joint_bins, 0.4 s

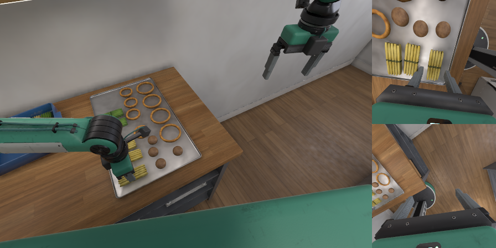R joints -21 131 24 115 124 -72 36, 489 -352 296, 0 0 -100, 0 -100 0, 110. L joints 80 44 -99 137 74 -85 23, 364 145 59, 0 0 -100, -94 -33 0, 54. Torso joints 664. Base. Camera 128 -11 587, 60 -8 -80, -14 -99 0

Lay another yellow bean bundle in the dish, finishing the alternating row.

128 128 128 128 128 128 128 255 119 128 123 125 117 133 133 121 128 128 128 128
